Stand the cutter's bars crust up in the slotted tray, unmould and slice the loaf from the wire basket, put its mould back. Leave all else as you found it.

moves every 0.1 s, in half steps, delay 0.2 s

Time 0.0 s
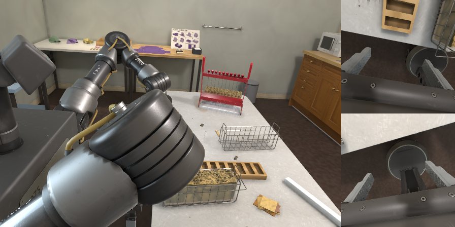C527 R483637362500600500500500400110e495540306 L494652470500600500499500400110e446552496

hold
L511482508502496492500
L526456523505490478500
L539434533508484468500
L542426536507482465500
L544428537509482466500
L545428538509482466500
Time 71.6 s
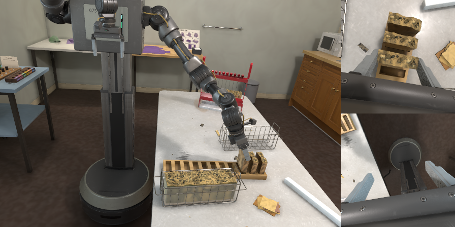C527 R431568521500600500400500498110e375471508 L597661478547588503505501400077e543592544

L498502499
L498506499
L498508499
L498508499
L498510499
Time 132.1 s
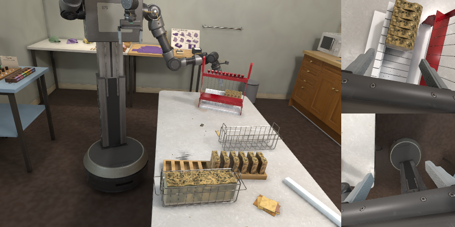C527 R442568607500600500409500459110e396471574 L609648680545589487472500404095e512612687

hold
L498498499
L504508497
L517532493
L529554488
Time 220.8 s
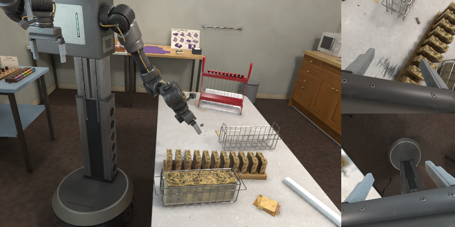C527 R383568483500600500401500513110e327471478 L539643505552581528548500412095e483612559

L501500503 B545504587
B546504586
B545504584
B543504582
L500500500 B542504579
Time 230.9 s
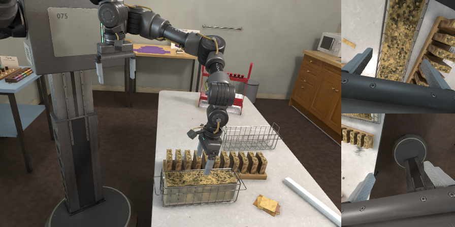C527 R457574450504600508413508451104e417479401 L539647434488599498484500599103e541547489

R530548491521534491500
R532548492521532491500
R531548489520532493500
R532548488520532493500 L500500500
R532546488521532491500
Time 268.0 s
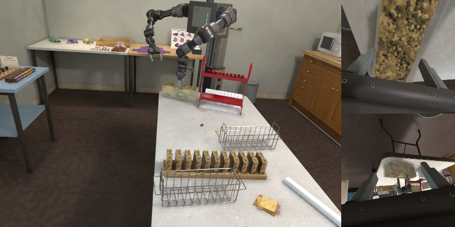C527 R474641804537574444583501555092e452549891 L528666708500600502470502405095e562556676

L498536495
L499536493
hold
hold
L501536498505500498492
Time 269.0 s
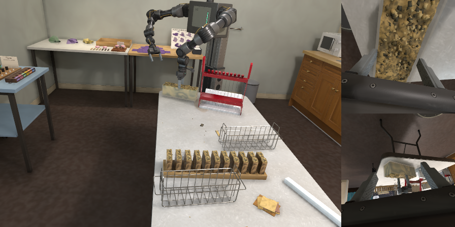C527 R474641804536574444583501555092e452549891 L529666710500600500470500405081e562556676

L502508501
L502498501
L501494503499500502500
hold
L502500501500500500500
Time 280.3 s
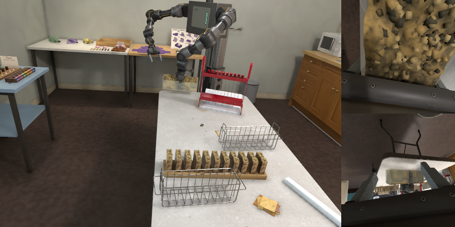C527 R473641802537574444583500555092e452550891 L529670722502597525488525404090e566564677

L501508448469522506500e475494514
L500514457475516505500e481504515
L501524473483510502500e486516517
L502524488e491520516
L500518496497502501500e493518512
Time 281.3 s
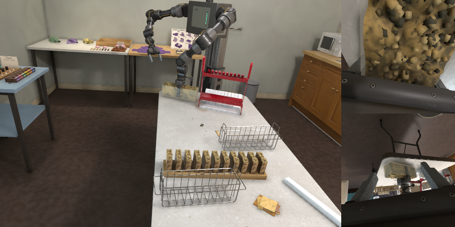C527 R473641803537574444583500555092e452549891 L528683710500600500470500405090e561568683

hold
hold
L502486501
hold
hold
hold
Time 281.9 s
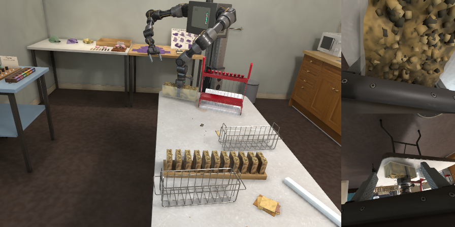C527 R473641803537574444583500555092e452550891 L529683710500600500470500405090e561568683

L501484503
hold
hold
hold
hold
L501498503500500500514
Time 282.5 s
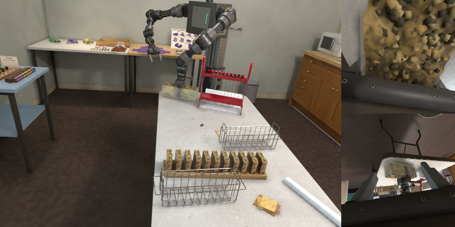C527 R473641802537574444583500555092e452549891 L529683710500600500470500405090e561568683

hold
hold
hold
R498502499 L504482497500500500500
R495502502 L504444497
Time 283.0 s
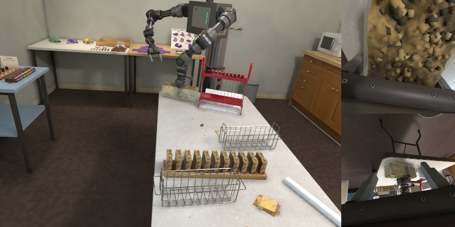C527 R473641803537574444583500555092e452550891 L528683710500600500470500405104e561568683

R493504505 L501408498
R491504509500502500500 L499392502
R489506508 L492402511503504504488
R488506505500502500500 L480428524507512508500
R491506504500502500500 L471456537513518514500
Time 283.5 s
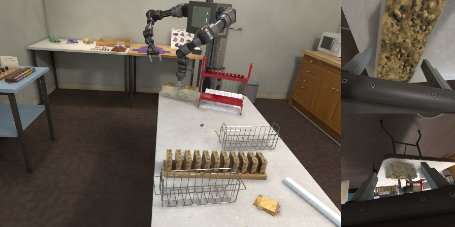C527 R471642804536574444584500555092e452550891 L528663711498600500469500405104e562555675

R491506504 L462474545516522517500
R490506506500502500500 L457484550516526520500
R490504506500502500500 L455486553518526521500e503502499
R489504508500504500500 L456488556518526521500
R490506506 L456486556517526523500
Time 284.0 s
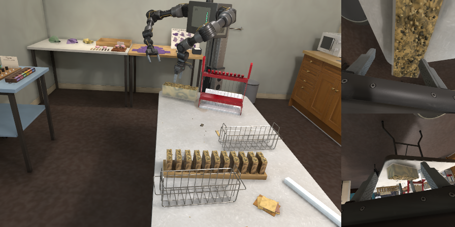C527 R468644806535574443585500553092e452550892 L518655723484597516449506414092e563552674

R490506506500502500500 L456488556517528523500
R491506504 L457486554518526521500
R490506506500502500500 L458486552518526521500
R490506506 L457486554520526522500
R491506509500502500500 L459486555517526523500
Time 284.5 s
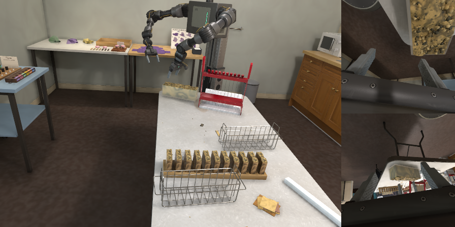C527 R466646807535574443586500552092e453551892 L508652736473590534431506428092e563555675

R492506507500502500500 L457486554517526523500
R490506506 L458484552517526523500
R490506506500502500500 L460486553518526521500
R493504505 L468488542514520517500
R496502503 L484492521509510509500
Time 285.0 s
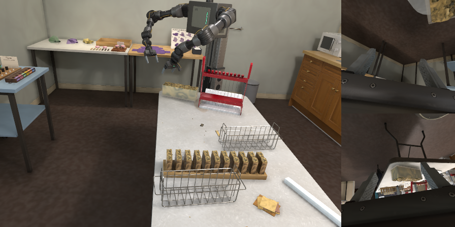C527 R464647809534574442586500550092e453551893 L497649750467578554415501447092e561561679

hold
L503500499
hold
hold
hold
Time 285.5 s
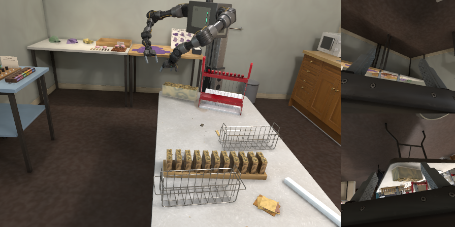C527 R463648809534574442587500550092e453551893 L495648752467574558413500451092e560562680

R498500499
R499500497
R499500497
hold
hold
hold
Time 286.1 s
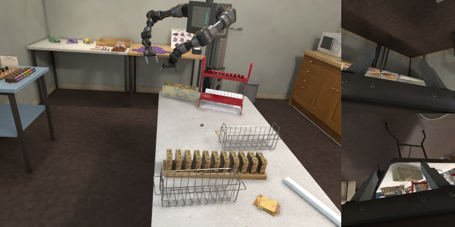C527 R463648809534574442587500550092e453551893 L495648752467574558413500450092e560562680

B500500503
B500500511
B501500523
B502500535
R500500496 L502500496 B503500547
R500500496 B503500557
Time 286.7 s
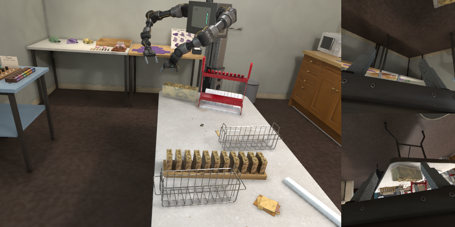C527 R463648803536574443584500554092e448551885 L498648749464574556415500447092e568562678

R502500496 L502500496 B503500565
B503500571
R503498499 B503500577
B504500581
B504500582
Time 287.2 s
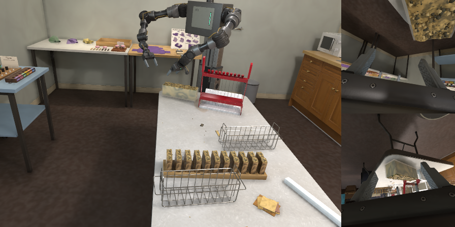C527 R468648770549574454568500573092e434552848 L516648726451574546431500427092e600562676

R501500498 B504500581
B503500579
B503500572
B503500567
B503500558
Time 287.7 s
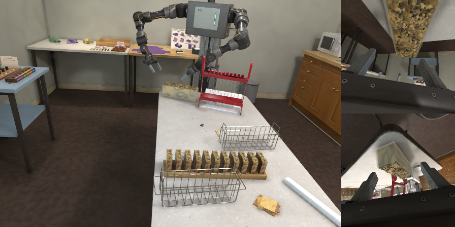C527 R482648739559574469547500588092e430552801 L540648709441574532452500412092e637562683

R499500502 B503500547
B502500536
R496500503 B501500525
L496498503 B501500513
R497500505
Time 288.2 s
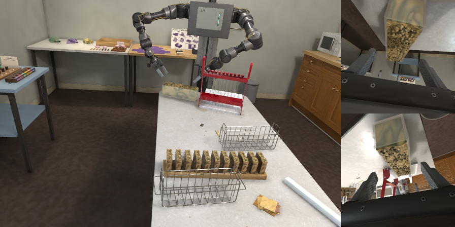C527 R497648720564574480531500595092e433551775 L558648701436574521469500405092e656562691

hold
hold
hold
R501498498
hold
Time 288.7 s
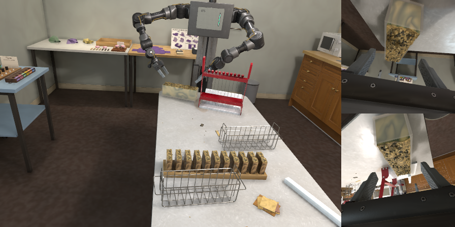C527 R497648719564574480529500596092e433551774 L559648700436574520470500405092e657562691

hold
hold
R522526494500500500493 L470524509500500500493
R542552489500502500500 L444546515
R547562489 L432558520
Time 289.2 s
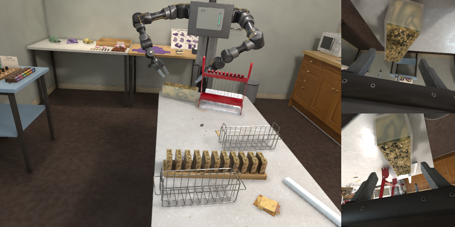C527 R500651718564574480529500596092e433553773 L556651702436574520470500405085e655563692

R532552492 L442554514500500500500
R518538496 L465542511
R509526500 L488528505500500500500
R502522501 L499522502
R502520501 L502522501
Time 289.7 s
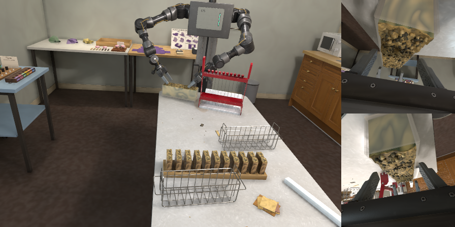C527 R506661717564574480530500595085e439562767 L546661704436574520470500405085e642572696

hold
L500506500
hold
R499500502
hold
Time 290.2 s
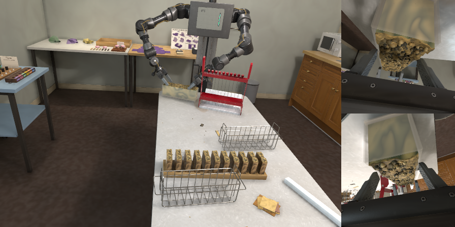C527 R506664717564574480530500595085e440564767 L546664704436574520470500405085e641574697

R500502500500500500481 L500500500500500500481
hold
hold
hold
hold
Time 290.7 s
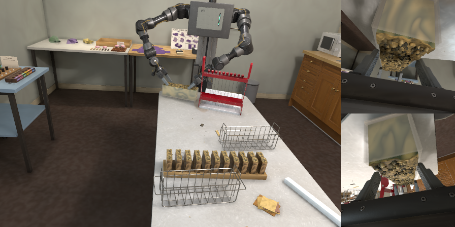C527 R506664717564574480530500595078e440564767 L546664704436574520470500405078e641574697

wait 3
R500492500 L500492500
R500482500 L500482500
R500472500 L501472498
R500462500 L501462498
R502452501 L502452501
R502442501 L504436500
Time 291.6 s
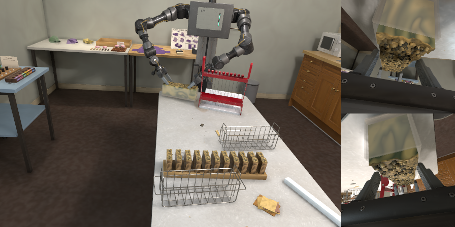C527 R506661717564574480530499595078e439561768 L546661704436574520470500405078e642572696

R502438501 L503430499
R499434502 L502434501
R498436504 L502438501
R499440502 L502440501
R501450503 L504448500
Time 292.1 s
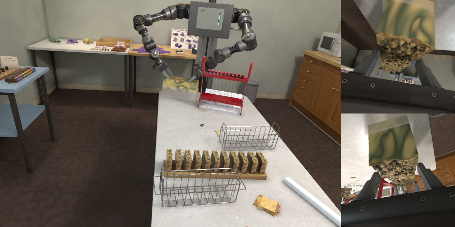C527 R506646717564575480530500595078e434553771 L546646704436574520470500405078e645563691

R501460503 L503458499
R501472503 L503472499
R500482500e499490497 L504482502
R498490495498490499500e504490484 L503488506501492503500
R497492489498482499500e509492471 L505492512500484500500
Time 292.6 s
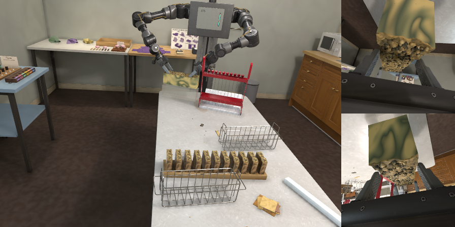C527 R506638716564574480530500595078e433549773 L546638704436575520470500405078e647558690

R497498485500478500500 L508496515500478500500
R499502486500480500500 L508500515502480501500
R499508493500488500500 L506508510501488503500
R498514499 L502512505
R498514504 L503512504
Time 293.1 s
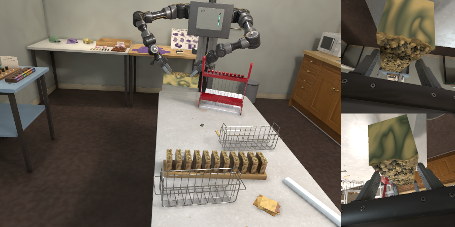C527 R505640713566574490515499599078e436548765 L547640706434575510485500401078e650562691

R498510504 L501508503
R501506503 L503506504
R502502501 L503502504
R502502501
hold
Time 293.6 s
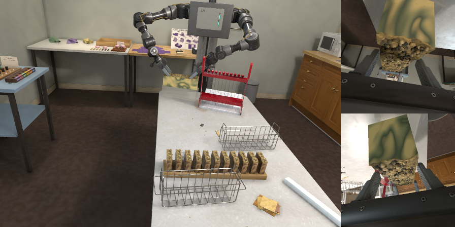C527 R505643713566574490516500599078e436550764 L547642706434574510485500401078e649564692

hold
R500496500 L503494499500500500500
hold
hold
hold
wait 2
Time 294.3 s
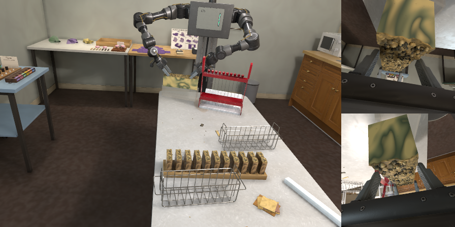C527 R505643713566574490516500599078e436550764 L547642706434574510485500401078e649564692

hold
hold
hold
R502498501500500500510 L502498501500500500510
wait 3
R500502500 L502504501
R509510500 L509512500
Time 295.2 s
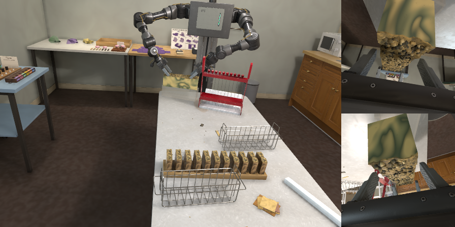C527 R505642713566574490516500599088e436550764 L547642706434574510485500401088e649564692

R518518501 L518520501
R516520500 L517520502
R507516499 L509514500
L500508500
hold
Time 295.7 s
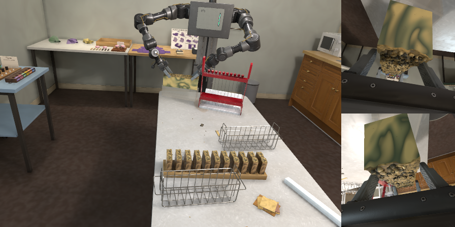C527 R508646713566574490516500599088e438553763 L549646707434574510485500401088e651566693

R499500502
R499500502499498502478 L502500501500498500478
R502500501
R503498499500500500500
L500498500
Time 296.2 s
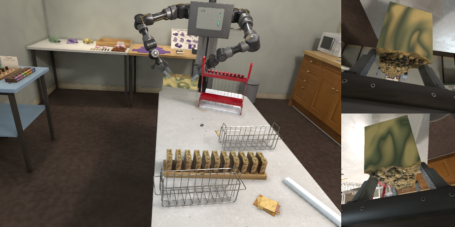C527 R507646713566574490515500599082e438553762 L549646707434574510485500401085e652567693

hold
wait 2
R500494500 L499494502
R500488500 L499486502
R500476500 L499474502
R500464500 L500464500
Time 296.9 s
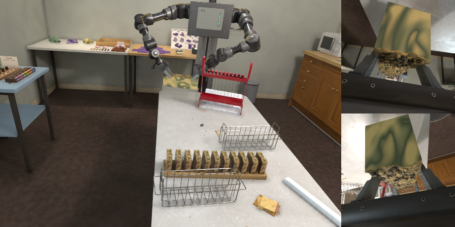C527 R507646713566574490515500599078e438553763 L549646707434575510485500401078e652567693

R502470501 L502470501
L504480502
hold
hold
hold
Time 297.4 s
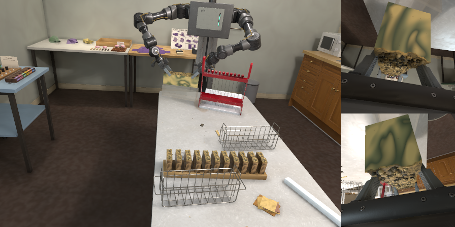C527 R507642713566574490515500599078e437550763 L549642706434575510485500401078e652564692

R501494503 L501492503
R503494504 L504492502
R514494499 L515492497
R533494490 L532492488501502503500
R558496481500504500500 L558494477501504503500
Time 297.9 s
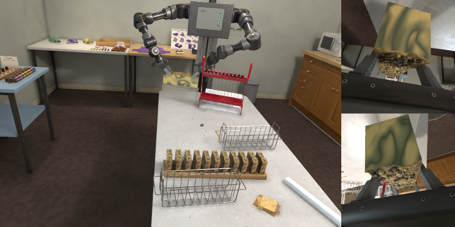C527 R508642712566574490515500599078e437550763 L550642706434575510485500401078e653564692

R579492476499504502500 L578494469499504502500
R589490473499504502500 L590494467499504502500
R593488471500504500500 L594494464499504502500
R593492471499504497500 L594496464500504500500
R590492471499504497500e549520447 L591496465501504498500e561470508
